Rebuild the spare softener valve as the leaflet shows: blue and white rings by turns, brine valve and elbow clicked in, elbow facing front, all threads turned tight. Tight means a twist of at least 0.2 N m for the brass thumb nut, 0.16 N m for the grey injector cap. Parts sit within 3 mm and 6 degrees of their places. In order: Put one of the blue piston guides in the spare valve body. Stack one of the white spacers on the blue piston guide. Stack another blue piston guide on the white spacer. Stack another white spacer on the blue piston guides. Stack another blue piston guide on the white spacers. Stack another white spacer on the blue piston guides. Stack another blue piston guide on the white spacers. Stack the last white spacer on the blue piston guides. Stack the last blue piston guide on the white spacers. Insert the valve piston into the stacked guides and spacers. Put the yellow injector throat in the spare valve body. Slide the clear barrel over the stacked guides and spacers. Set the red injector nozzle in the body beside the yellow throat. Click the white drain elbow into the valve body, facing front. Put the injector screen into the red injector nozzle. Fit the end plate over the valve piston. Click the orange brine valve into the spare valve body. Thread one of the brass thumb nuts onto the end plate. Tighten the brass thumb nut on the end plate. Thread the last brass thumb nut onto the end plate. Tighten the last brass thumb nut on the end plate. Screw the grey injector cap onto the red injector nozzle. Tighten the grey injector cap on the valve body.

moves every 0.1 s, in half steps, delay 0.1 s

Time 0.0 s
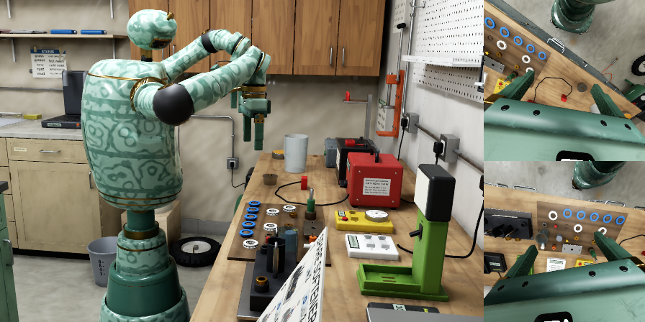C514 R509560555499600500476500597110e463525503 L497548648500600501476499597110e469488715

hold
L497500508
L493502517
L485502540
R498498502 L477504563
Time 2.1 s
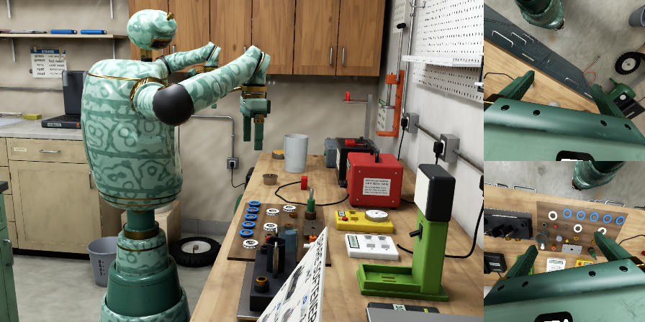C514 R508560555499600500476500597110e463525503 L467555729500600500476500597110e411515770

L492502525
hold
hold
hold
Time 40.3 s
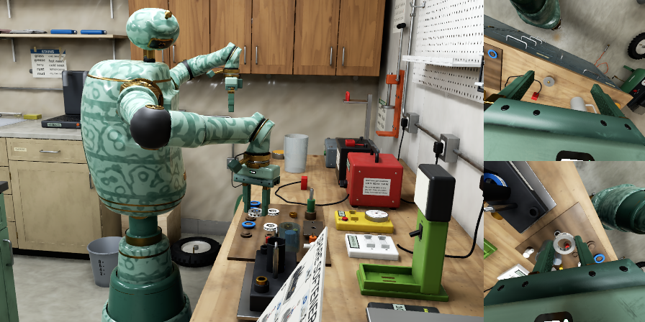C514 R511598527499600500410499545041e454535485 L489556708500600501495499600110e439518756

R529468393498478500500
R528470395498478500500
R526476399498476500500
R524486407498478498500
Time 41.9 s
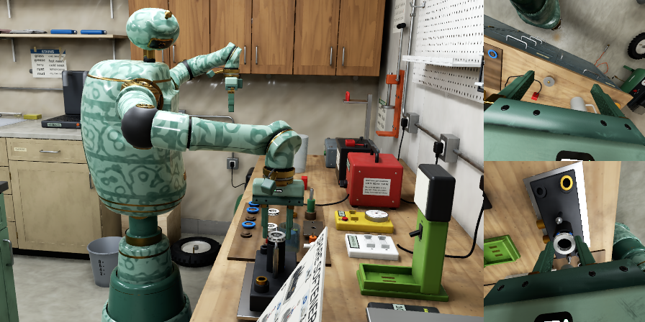C514 R522599489499600500400499509041e451534484 L489556708500600501495499600110e439518756

R500542502
R500548500
R500550498
R500536500
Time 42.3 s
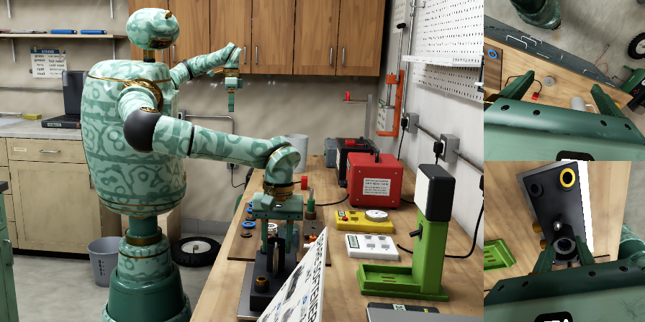C514 R522609489500600500400500509041e452536484 L489556708500600501495499600110e439518756

R500518500
R498506502
R498502500
hold
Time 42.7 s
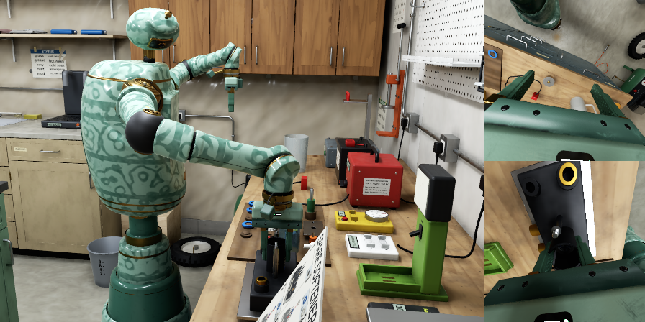C514 R522612489500600500400500509041e452537485 L489556708500600501495499600110e439518756

hold
R500502500500500500510
hold
hold
hold
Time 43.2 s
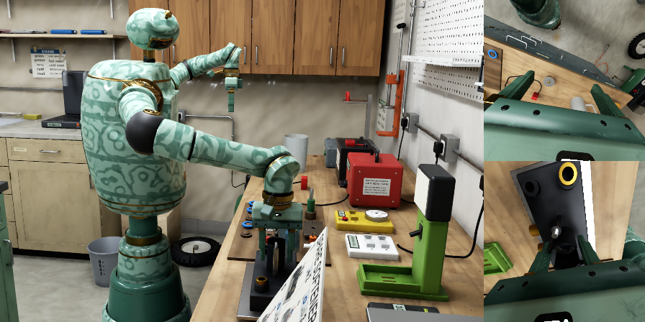C514 R522613489500600500400500509051e452538485 L489556708500600501495499600110e439518756

R498490500
R498478500
R500458500
R500432500
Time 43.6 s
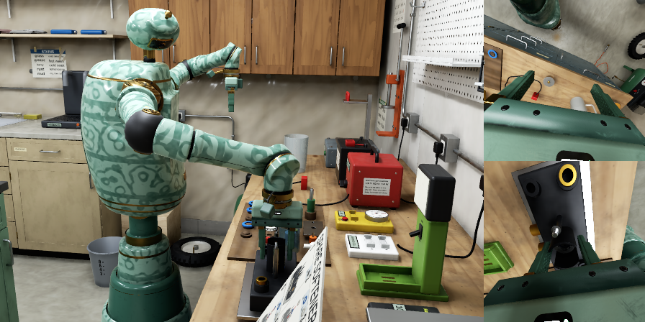C514 R522611489500600500400500509051e452537485 L489556708500600501495499600110e439518756

R499424506
R497434518
R495456540
R495482566e506490499
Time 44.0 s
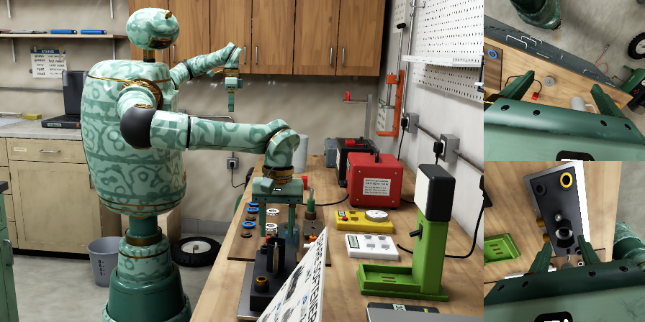C514 R522597491500600500400500509051e450534484 L489556708500600501495499600110e439518756

R493502590
R494508605
R493512610
R493514612
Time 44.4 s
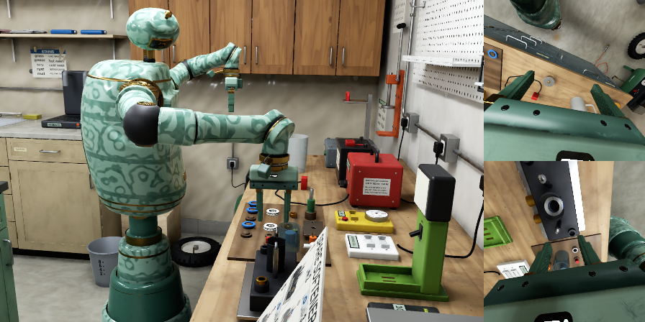C514 R521595508500600499400500509051e452533485 L489556708500600501495499600110e439518756

R490514614
R490512614
R491512612502500500503
R493512612
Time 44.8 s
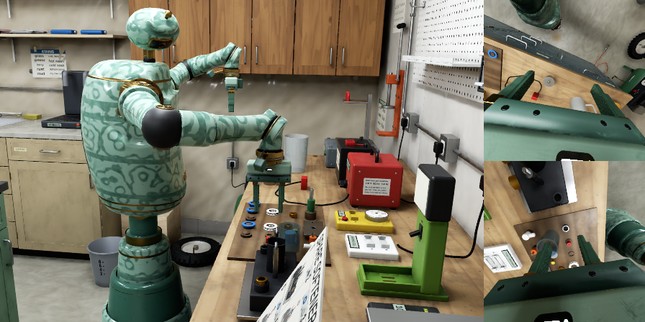C514 R519598532500600499400500509051e462536488 L489556708499600501495499600110e439518756

R493512612
R491512612
R491512612
R491512612e574506566
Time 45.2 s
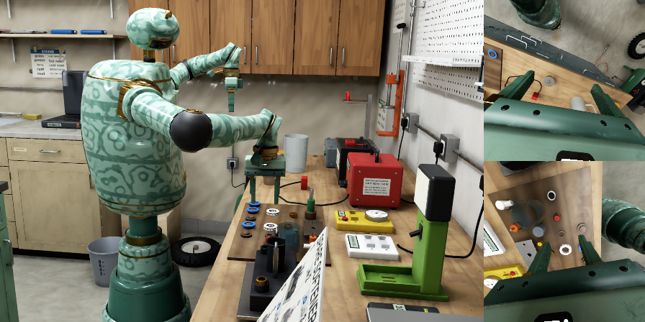C514 R517601556500600500400500509054e476539497 L489556708500600501495499600110e439518756

R491512612
R493510612
R491512612
R491512612502500500500
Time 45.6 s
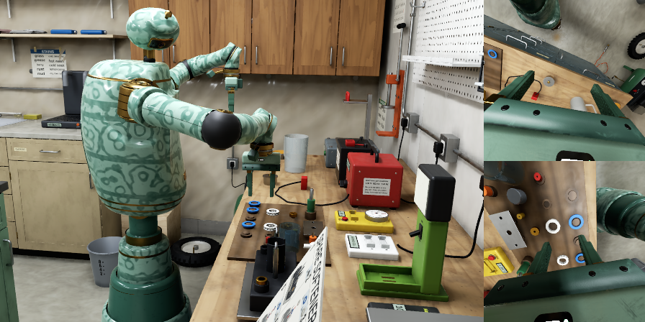C514 R515604579500600499400500509054e492540512 L489556708500600501495499600110e439518756

R491512612
R491512612
R491512610
R492516606
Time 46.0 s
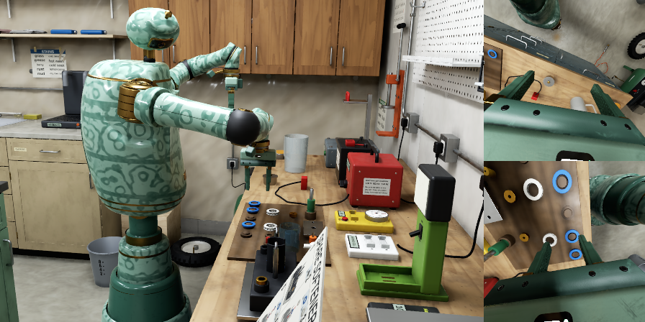C514 R514606603499600499400499509054e503542532 L489556708500600501495499600110e439518756

R493530590
R495550564
R498556536
R500546512
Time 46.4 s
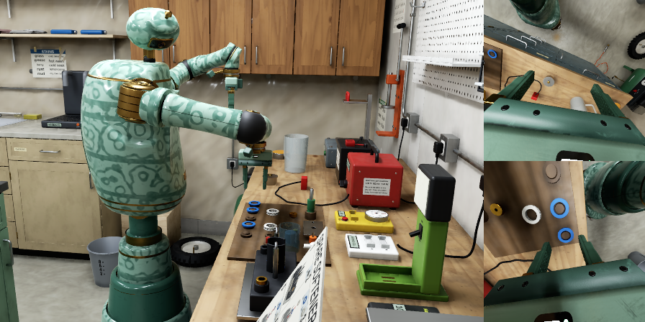C514 R512613622499600499400499509054e506547551 L489556708500600501495499600110e439518756

R502528500
R500512498
hold
hold
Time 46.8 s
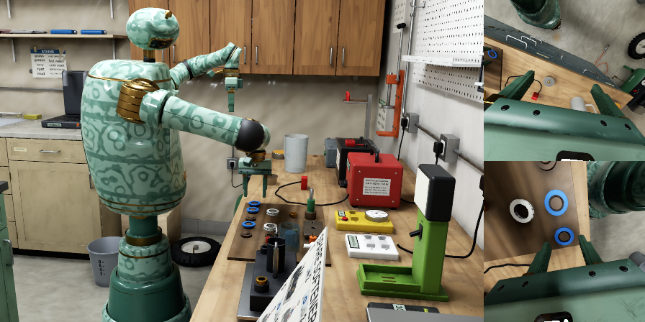C514 R512620624500600500400500509054e506552553 L489556708500600501495499600110e439518756

hold
hold
R500506498
R500514498
R501522496
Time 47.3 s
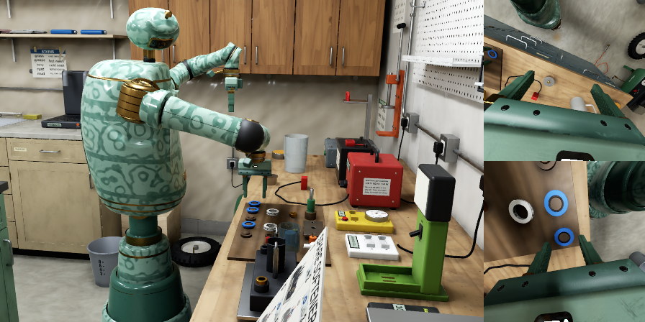C514 R512621624500600500400500509054e505552553 L489556708500600501495499600110e439518756

R501526496500500500497
R499522496e492524499
R498514498e495516503
Re498506502
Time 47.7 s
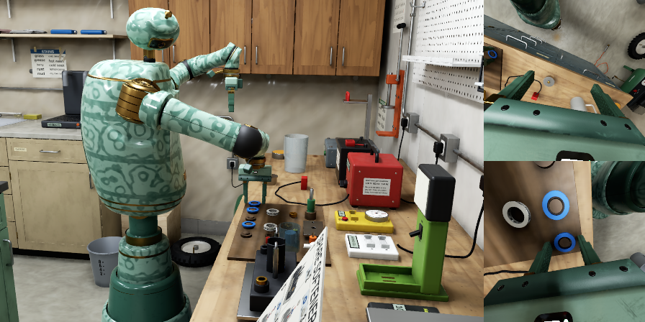C514 R512626623500600500400500509051e504556553 L489556708500600501495499600110e439518756

R500500500500500500500
hold
R500500500500500500485
hold
hold
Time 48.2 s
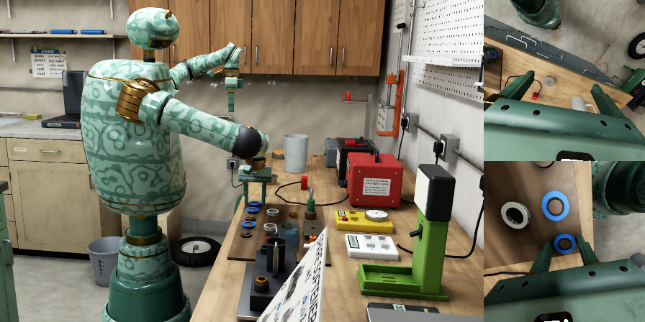C514 R512626623499600500400499509040e504556553 L489556708500600501495499600110e438518756

R500500500500500500492
R500500500500500500491
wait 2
R498486500
R498470498
R500446486
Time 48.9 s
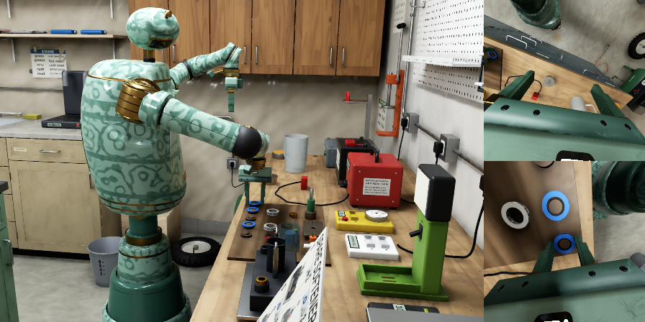C514 R512625623499600500400499509041e504556553 L489556708500600501495499600110e438518756

R501434468
R504440440
R505456412
R506468395
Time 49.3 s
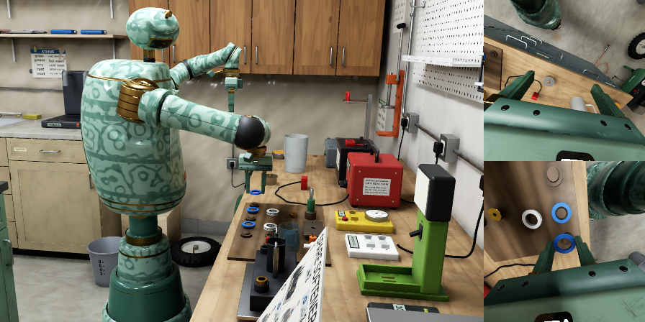C514 R513614617500600500400500509041e505548545 L489556708500600500495499600110e438518756

R507474388
R507478388
R507478388
R508478386
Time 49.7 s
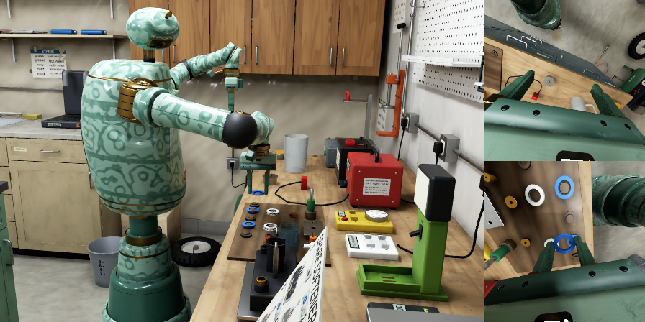C514 R514608594500600500400500509041e499543524 L489556708500600500495500600110e438518756

R508478386
R508478386
R507478388
R507478388
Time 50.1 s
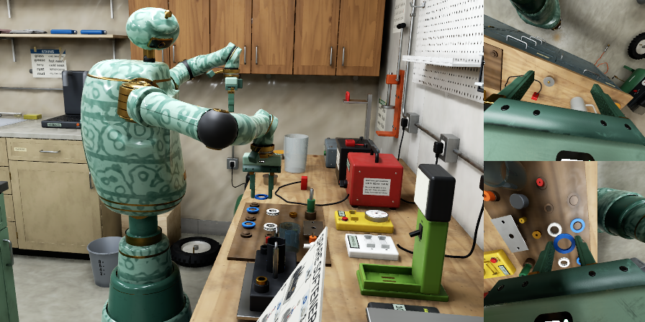C514 R516603570500600500400499509041e486539505 L489556708500600500495500600110e438518756

R507478388
R507478388
R507478388
R507478388
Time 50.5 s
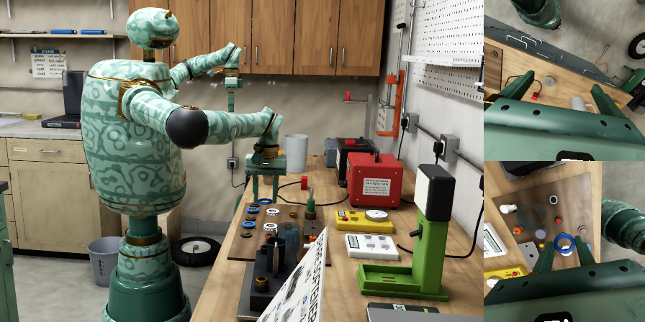C514 R518598547499600500400499509041e471536493 L489556708500600500495499600110e438518756

R507478390
R507478390
R507478390
R507478390
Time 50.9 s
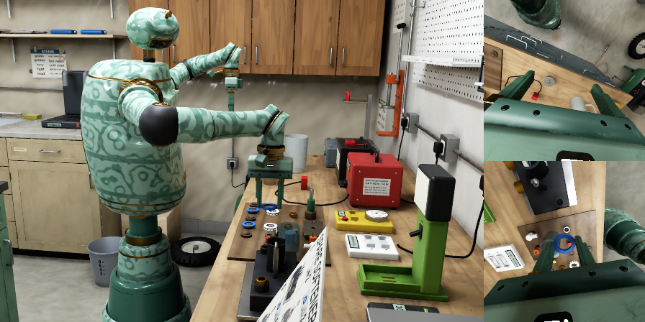C514 R520594523499600501400499509041e458534486 L489556708500600501495499600110e438518756

R507478390
R508482396
R506492404
R504518428
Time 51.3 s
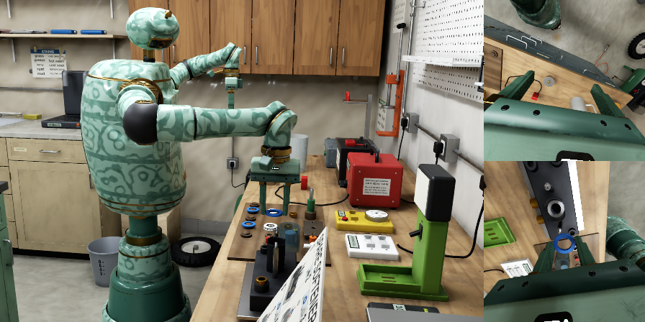C514 R521589500499600501400499509041e451532484 L489556708500600501495499600110e438518756

R504540454
R502544478
R501536492
R500520500
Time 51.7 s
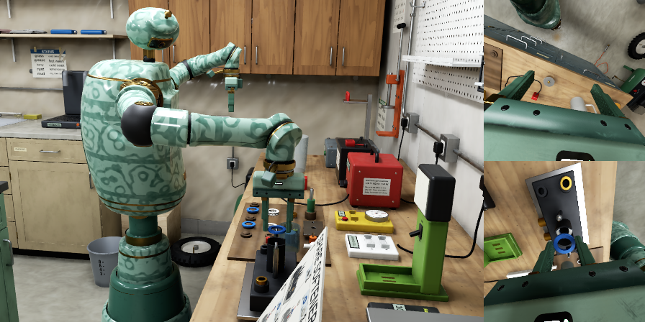C514 R522596489499600500400499509041e451533484 L489556708500600501495499600110e438518756

hold
hold
hold
R500508500
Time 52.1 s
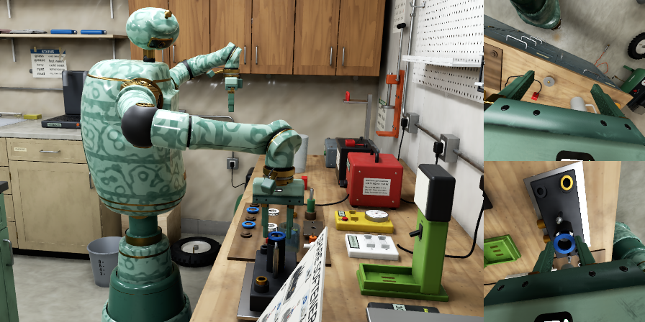C514 R522598489499600500400499509041e451534484 L489556708500600501495499600110e438518756

R498520500
R498530500
R500534500
R500538500
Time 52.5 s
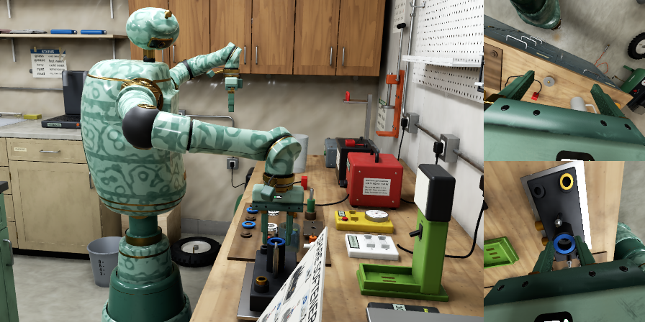C514 R522603489499600500400499509041e451535484 L489556708500600501495499600110e438518756

R500538502
R498528500
R498516500
R500506500
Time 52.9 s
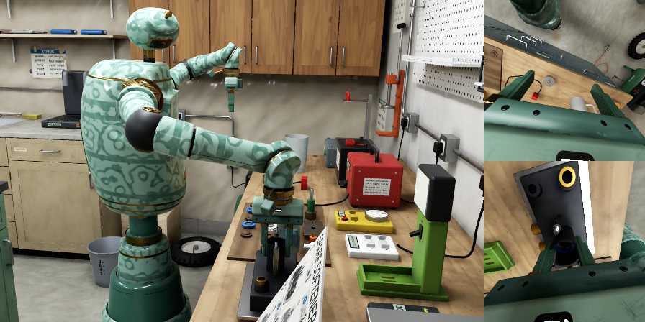C514 R522610489499600500400499509041e452536485 L489556708500600501495499600110e438518756

hold
hold
R500500500500498500510
hold
hold
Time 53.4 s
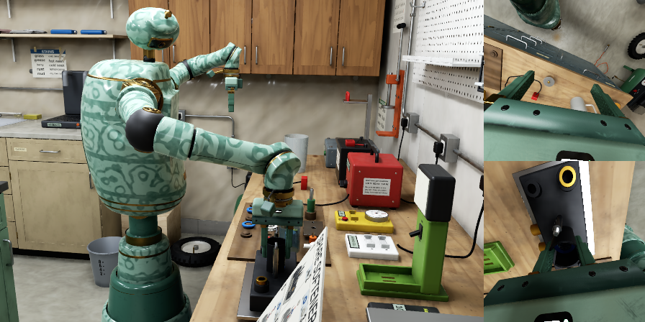C514 R522610489499600500400499508043e452536485 L489556708500600501495499600110e438518756

hold
hold
R498488500
R498472500
R498446500
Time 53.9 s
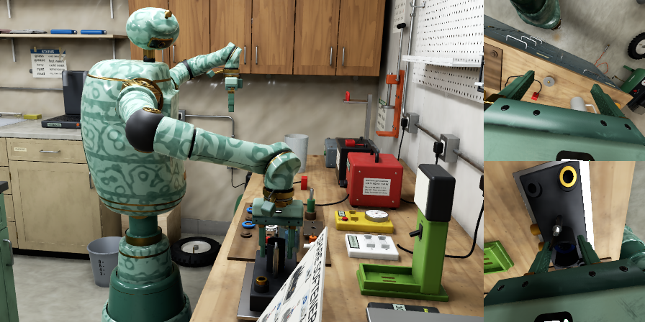C514 R522610489499600500400499508051e452536485 L489556708500600501495499600110e438518756

R499430504500498500500
R499438516500492500500
R500458533500486500500
R502484557500480500500
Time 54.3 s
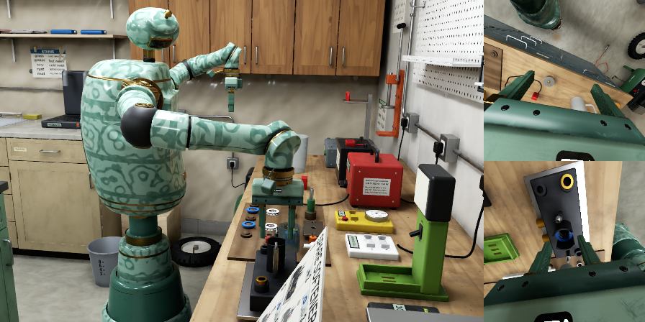C514 R522598490500600500400500506051e450534484 L489556708500600501495499600110e438518756

R503504580500478500500
R501516598500478500500
R502520604500478500503e533504510
R502520608500476502500
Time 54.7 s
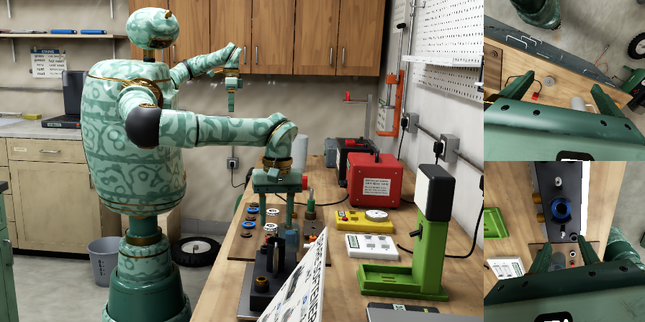C514 R522597506500600499400500491051e453535485 L489556708499600501495499600110e439518756

R502518608502476502500
R502520608502476500500
R502520606502476500500
R502520608500476500500
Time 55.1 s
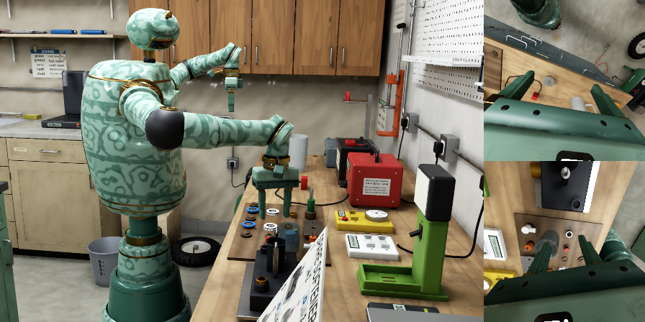C514 R523601528500600499404499473054e463537489 L489556708500600501495499600110e439519756

R504520608500476500500
R502520608502476500500
R502522606502476500500
R501524602500476500500
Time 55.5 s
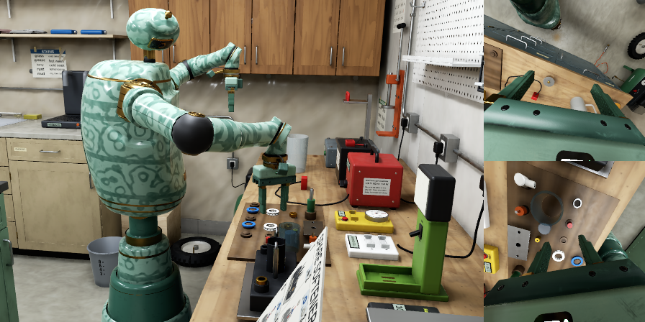C514 R523606551499600499410499457054e477541497 L489556708500600501495499600110e439519756

R502530594500476498500
R502546571502476498500
R500558545502478500500
R501552520500486500500
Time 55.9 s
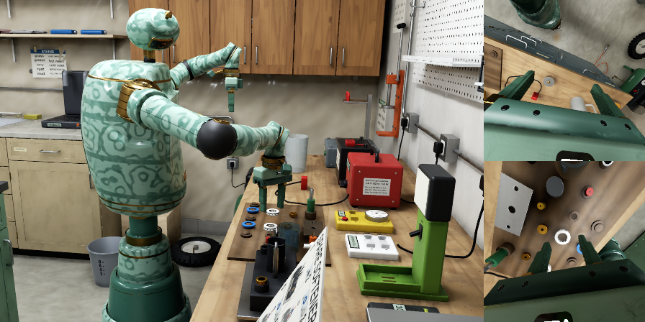C514 R524613570499600499419499441054e488547509 L489556708500600501495499600110e439519756

R501536506500492498500
R500518500
hold
R498500498
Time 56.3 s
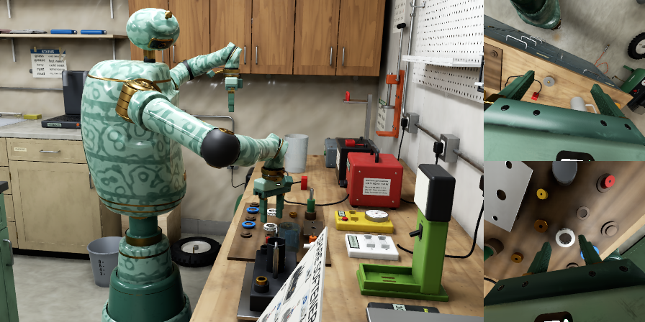C514 R524621573499600499424499435054e489552512 L489556708500600501495499600110e439519756

hold
hold
hold
R498512500
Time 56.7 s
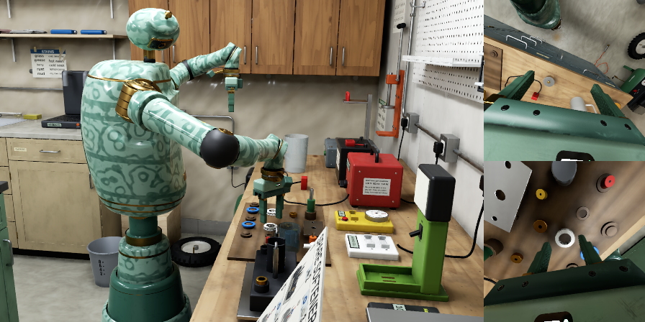C514 R524621573500600500424500435054e489552512 L489556708500600501495499600110e439519756

R498526500500502500497
R498530500
R498522500
R498512500
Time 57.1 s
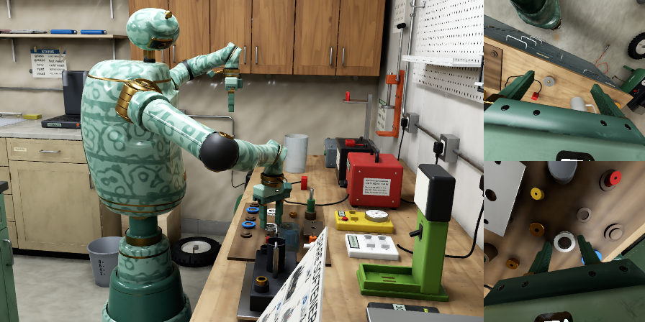C514 R523626573499600500423499436051e488554512 L489556708500600501495499600110e439519756

hold
hold
R500500500502500500485
hold
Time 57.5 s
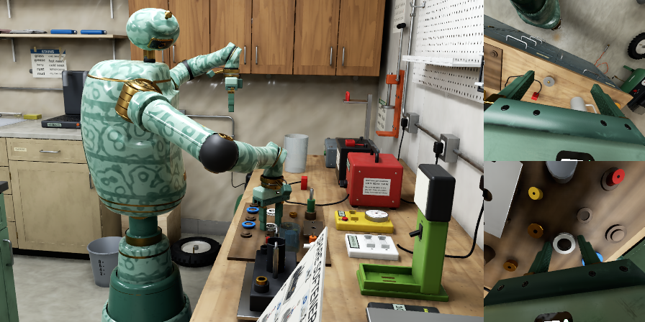C514 R523627573500600500423500436051e488555512 L489556708500600501495499600110e439519756

R500500500500500500500
R500500500500500500494
hold
R498500500500500500493
R498500500500500500504
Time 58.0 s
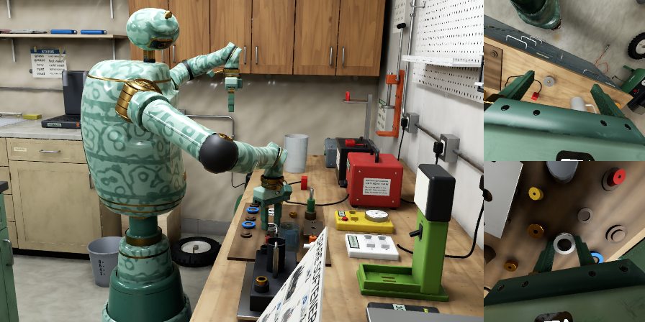C514 R523627573499600500423500436040e488555512 L489556708500600501495499600110e439519756

hold
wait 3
R500486500500502500500
R498468498500504500500
R500440488500512500500
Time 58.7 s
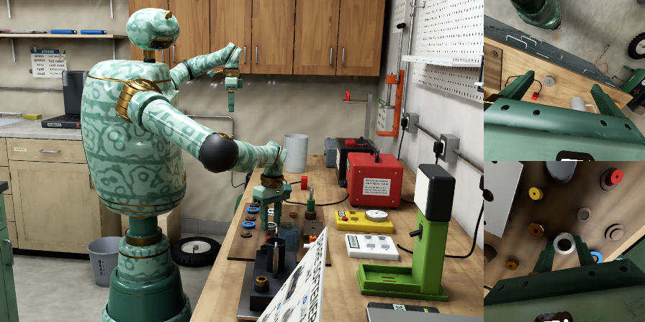C514 R523626573499600500422500437040e488555512 L489556708499600501495499600110e439519756

R498420475500518500500
R498416451500524500500
R499424425500526502500
R498442406500526502500
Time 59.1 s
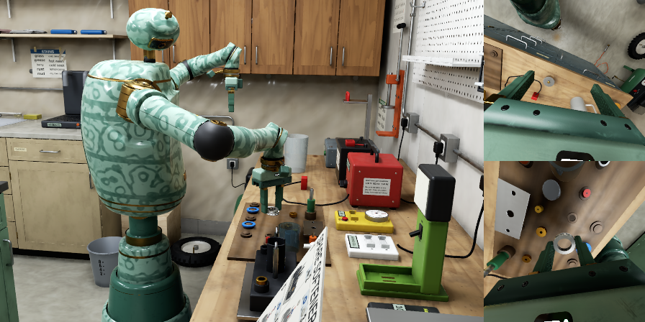C514 R523610566500600501414500448040e486546506 L489556708500600501495499600110e439519756

R496458394498524502500
R497466390498522500500
R497468388500522500500
R497470388500522500500
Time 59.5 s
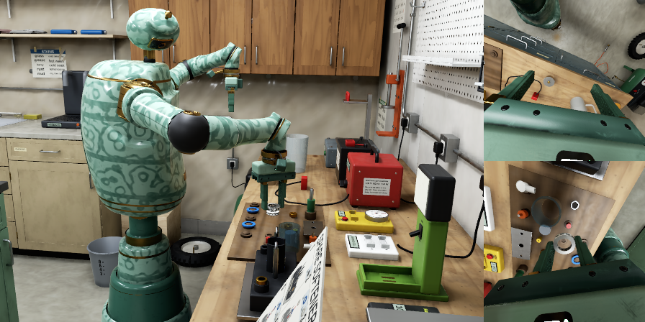C514 R523601544500600500407500464040e473539494 L489556708500600501495499600110e439519756

R497470390500522502500
R497470390498522502500
R497470390498522500500
R496470392498524500500
